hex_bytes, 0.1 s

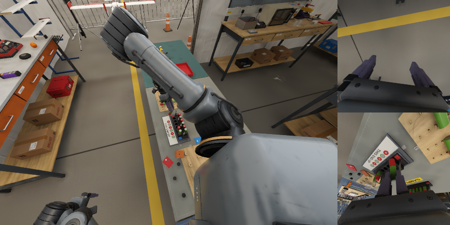R 17 600 452, 33 88 -35, 35 23 91, 17. L -375 696 -71, 0 100 0, -8 0 -100, 94. Base. Head -85 55. Camera 716, 0 82 57, 100 0 0

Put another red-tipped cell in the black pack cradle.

79D76182F7B5765881FFF800800800800800800000800800800800800
